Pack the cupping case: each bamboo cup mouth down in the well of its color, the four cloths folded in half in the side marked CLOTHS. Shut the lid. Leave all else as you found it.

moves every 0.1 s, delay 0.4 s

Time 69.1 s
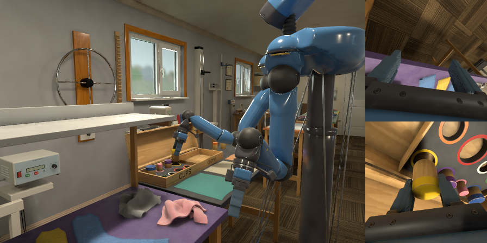C507 R491591601467594492524500403047e583568602 L540591425472591468482463409094e601579495

hold
hold
R500501500
R500502500
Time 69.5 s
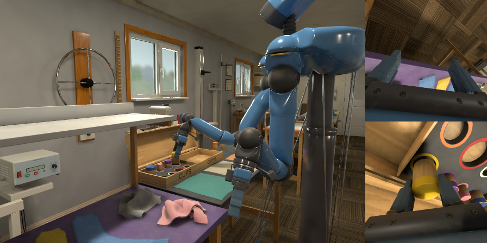C507 R491594601467594492524500403047e584569602 L540591425472591468482463409094e601579495

R500503499
R500503499
R500505500
R500506500
R500507500
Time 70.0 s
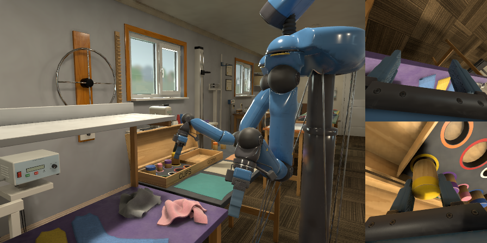C507 R491595601467594492524500403047e584569602 L540591425472591468482463409094e601579495

R500507500
R500507500
R500506500
R501505500
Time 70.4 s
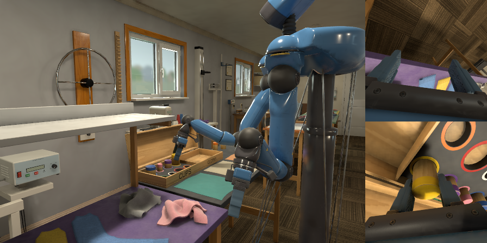C507 R491597600467594492524500403047e585570602 L540591425472591468482463409094e601579495

R500503500
R500501500
hold
hold
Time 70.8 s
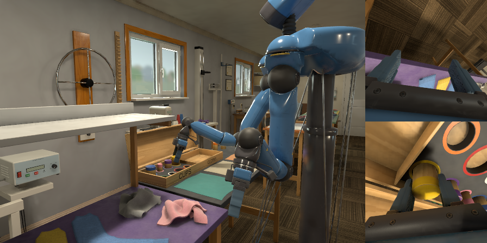C507 R491600600467594492524500403047e586570602 L540591425472591468482463409094e601579495

R500500500500500500510
R500500500500500500508
hold
hold
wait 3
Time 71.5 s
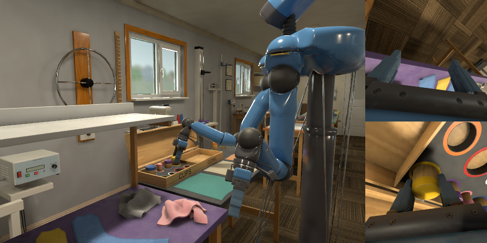C507 R491601600467594492524500403049e586570602 L540591425472591468482463409094e601579495

hold
R500495500
R500490500
R501485500
R501480501500500501500
R502478501
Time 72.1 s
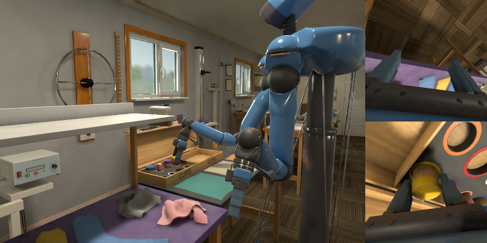C507 R491601600467594492524500403055e586570602 L540591425472591468482463409094e601579495

R506479503499500502500
R515483510499502503500
R524487518499505503500
R530490525499507503500
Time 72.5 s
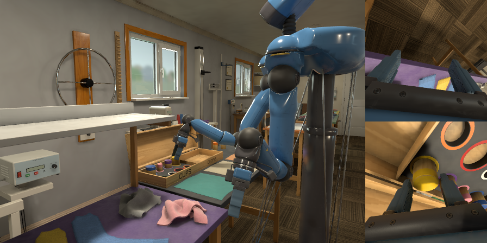C507 R491595601466594492524500403055e585569602 L540591425472591468482463409094e601579495

R533493530500508502500
R533496533500510502500
R532499535500513502500
R531501535500515501500
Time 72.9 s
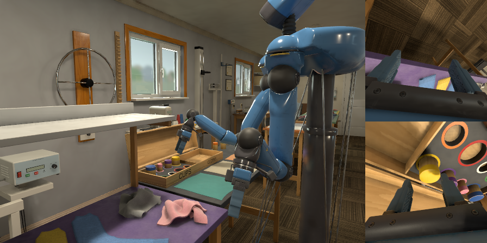C507 R497587605462592492521500402055e589571603 L540591425472591468482463409094e601579495

R529500535500515501500
R528500534500516501500
R527500533501516501500
R525500532501516501500
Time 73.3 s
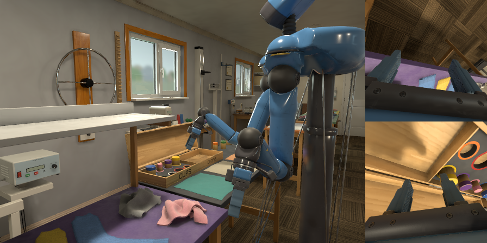C507 R511585619458591498505500400055e601576606 L540591425472591468482463409094e601579495

R525500531501516501500
R525500532501516500500
R525500534500516500500
R526500536500515500500
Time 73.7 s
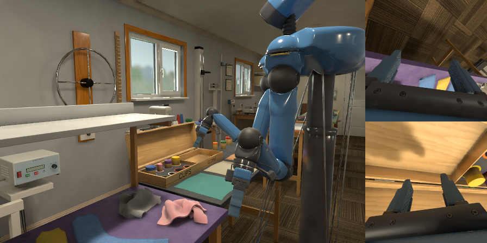C507 R524585634457590508482500402055e611578606 L540591425472591468482463409094e601579495

R527500538501515500500
R528500540501515500500
R527500541500514500500
R526500541500513499500
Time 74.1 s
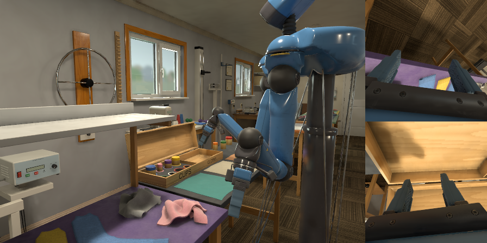C507 R535585648459589518459500409055e616579606 L540591425472591468482463409094e601579495

R526500542500512499500
R526500542500511499500
R525500542500511499500
R525501542500511499500
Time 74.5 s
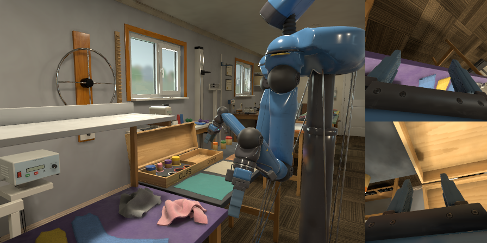C507 R548585668464589528438499422055e617579608 L540591425472591468482463409094e601579495

R524501543500511499500
R524501543500511499500
R524501543500510499500
R523501542499510499500
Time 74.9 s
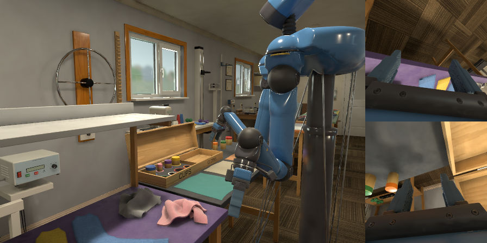C507 R558585684470590532427499432055e616578613 L540591425472591468482463409094e601579495

R523502542499511499500
R521502541499510499500
R519503539498510498500
R516505533498509498500
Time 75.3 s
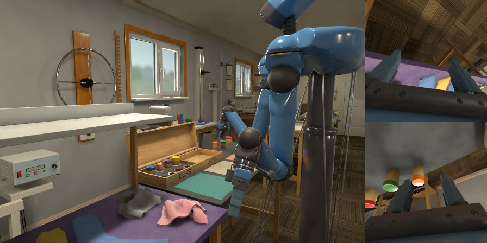C507 R570586705477590536416500446055e614575625 L540591425472591468482463409094e601579495

R511508526498507499500
R507513519497505499500
R504518513497504498500
R502519507498502499500
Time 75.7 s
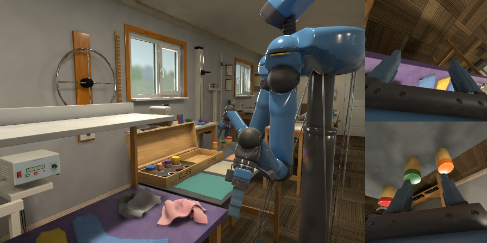C507 R578587721483592536409500458055e613572634 L540591425472591468482463409094e601579495

R500517503499501500500
R500516500
R500515499
R500512500
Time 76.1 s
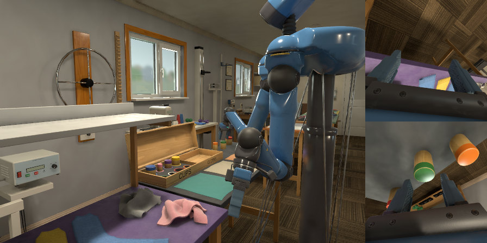C507 R582594730489594533406500467055e612569641 L540591425472591468482463409094e601579495

R500510500
R500505500
hold
hold
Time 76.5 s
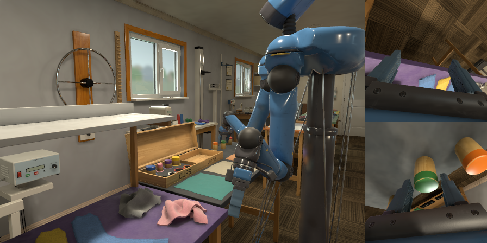C507 R582600731489594532406500467055e613569640 L540591425472591468482463409094e601579495

hold
hold
R500500500500500500492
hold
hold
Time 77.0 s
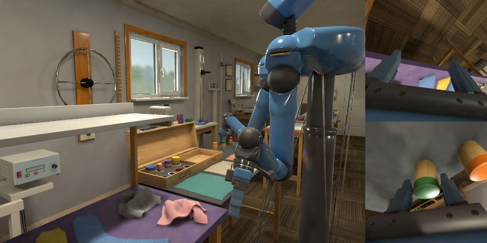C507 R582603731489594532406500467055e613570639 L540591425472591468482463409094e601579495

hold
hold
R501500500500500500492
hold
R500500500500500500492
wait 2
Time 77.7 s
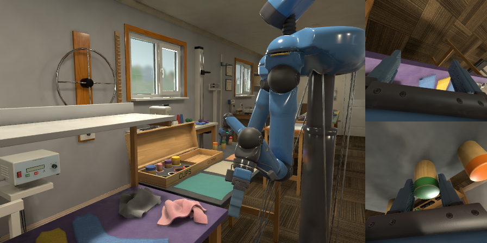C507 R582603731489594532406500467043e613570639 L540591425472591468482463409094e601579495

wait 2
R500495500
R500490500
R500483500
R500478500501500500500
R500476500
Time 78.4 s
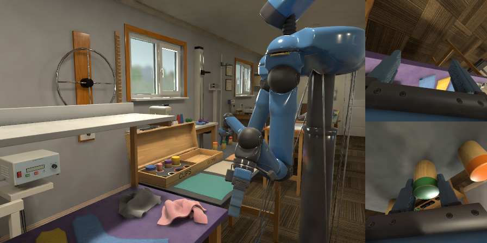C507 R582603731489594532406500467043e613570639 L540591425472591468482463409094e601579495

R500475499501500501500
R502472492503498501500
R502471483504496501500
R494478472503493501500
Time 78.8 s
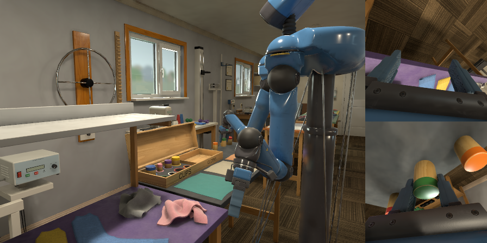C507 R582596731489594533406500467043e613569640 L540591425472591468482463409094e601579495

R485488462502491501500
R478494459502489501500
R476497459501489501500
R475498459501489501500
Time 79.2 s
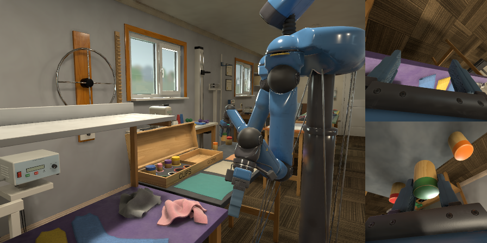C507 R583584727486592536407500464043e613569640 L540591425472591468482463409094e601579495

R476499459501489501500
R476500459501489501500
R476500459501489501500
R476500459501489502500
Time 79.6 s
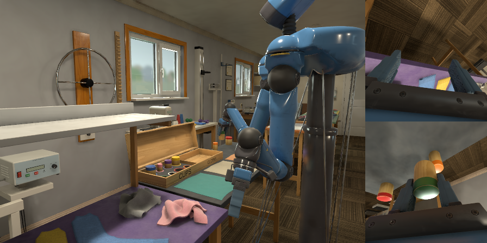C507 R575581710480591537413500451043e613574629 L540591425472591468482463409094e601579495

R476500459501489502500
R477501459501489502500
R477501459501488502500
R477500459501488501500
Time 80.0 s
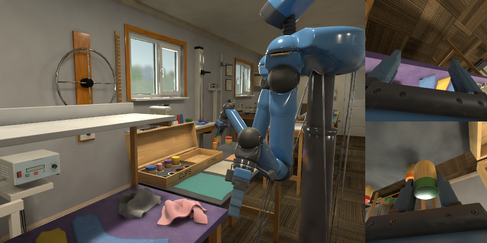C507 R563580690472590534424501436043e615577616 L540591425472591468482463409094e601579495

R476500459500488501500
R476500459500488501500
R476500458500488501500
R476500458499487500500
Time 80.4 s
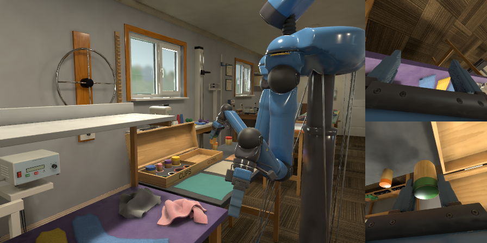C507 R554580674465588531434500425043e617578610 L540591425472591468482463409094e601579495

R476500458499486500500
R476500459499486499500
R476500458499486499500
R476500459499487499500
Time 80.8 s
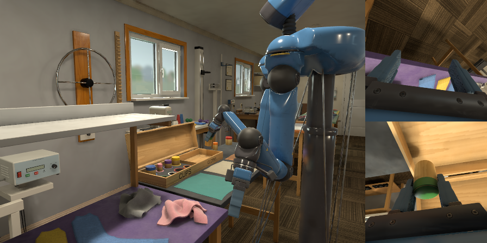C507 R543580656459588526448501414043e619579605 L540591425472591468482463409094e601579495

R476500459499488499500
R476500459499488499500
R476500459499489499500
R476500460499490499500
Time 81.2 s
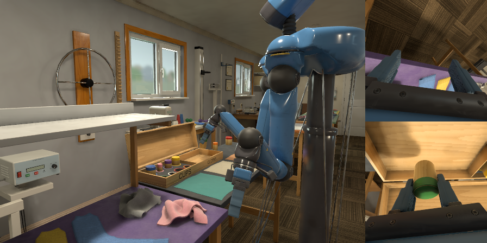C507 R532581635456588515469501405043e615579604 L540591425472591468482463409094e601579495

R475500460499491499500
R475500460499492499500
R476499460499492499500
R476499460500492499500
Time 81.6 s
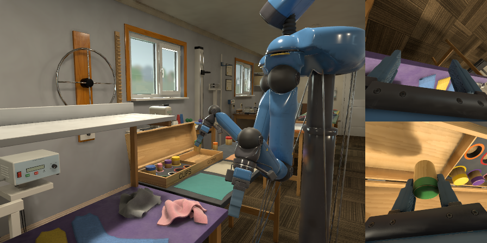C507 R522581619455589508484501401043e610578603 L540591425472591468482463409094e601579495

R475500460500493499500
R476501460500493499500
R476500460499493499500
R476500460499493500500
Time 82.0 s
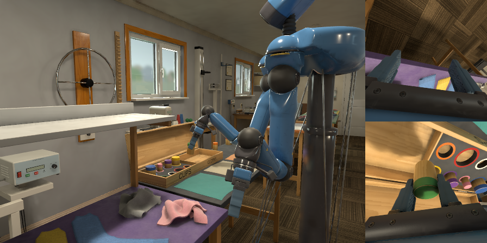C507 R512581601457590501497500400043e601576600 L540591425472591468482463409094e601579495

R476500460500493499500
R476501460500494499500
R476501460500494499500
R477501461500493499500
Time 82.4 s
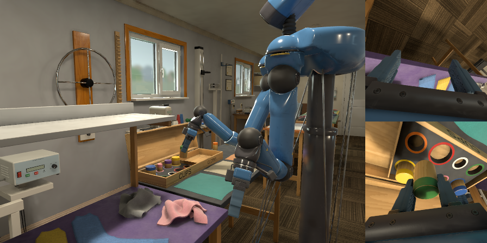C507 R501581584459591497508500400043e591572595 L540591425472591468482463409094e601579495

R478501462500493498500
R480501467500494498500
R484502472500494498500
R487506476500495498500
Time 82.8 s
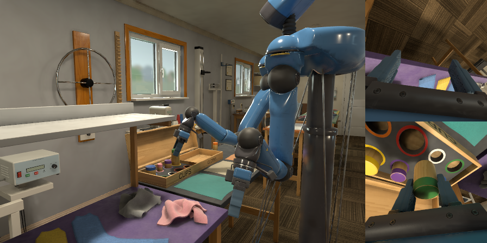C507 R490582566461592494517500401043e581567588 L540591425472591468482463409094e601579495

R489511480500496498500
R492514486500497499500
R495515491500498499500
R498515496
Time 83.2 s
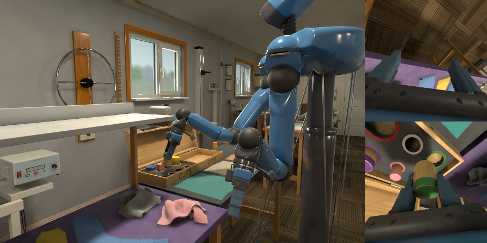C507 R481583549465593490528500404043e571558580 L540591425472591468482463409094e601579495

R499513499
R500511500
R501509501
R500505501
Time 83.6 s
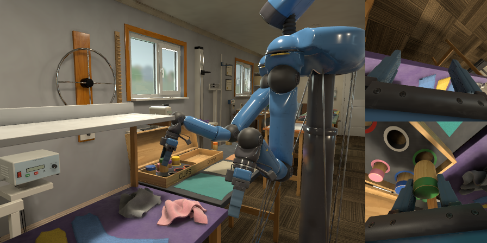C507 R478589544468594489531500405043e569555578 L540591425472591468482463409094e601579495

hold
hold
R501500500
hold
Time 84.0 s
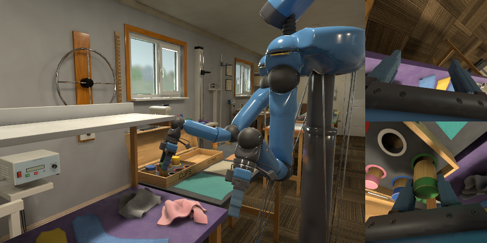C507 R478594544468594489531500405043e569556578 L540591425472591468482463409094e601579495

hold
R500500500
R500502500
R500503500
R500504500
R500504500
R500506500
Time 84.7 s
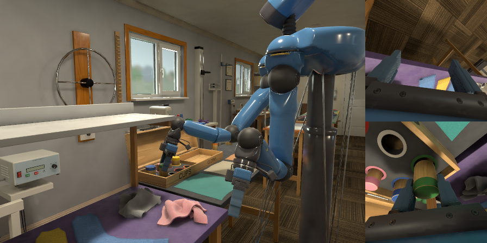C507 R478595544468594489531500405043e570556578 L540591425472591468482463409094e601579495

R500507500
R500507500
R500506500
R500505500
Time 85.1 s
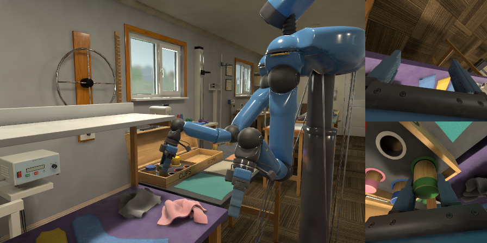C507 R478596544468594489531500405043e570556578 L540591425472591468482463409094e601579495

R501504500
R501503500
hold
R500500500
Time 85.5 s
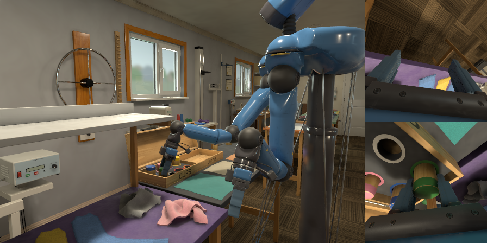C507 R478600544468594489531500405043e570557578 L540591425472591468482463409094e601579495

hold
hold
R500500500500500500510
R500500500500500500508
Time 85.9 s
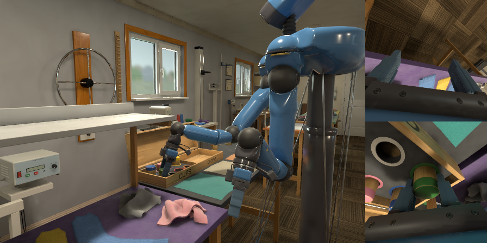C507 R478601544468594489531500405043e571557578 L540591425472591468482463409094e601579495

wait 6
R500495500
R501489500500500501500
R501483500
R502480500
